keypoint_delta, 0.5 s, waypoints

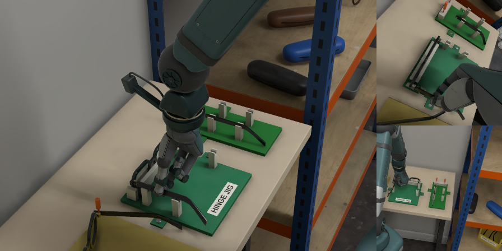R -64 723 754, -44 79 -43, 51 61 61, 0, tips 15 41 124, 16 54 126, 6 45 63. Camera 775, -2 62 79, 100 3 0

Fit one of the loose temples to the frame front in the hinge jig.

R501502500499500501499500501t501503499i501494498m500499502
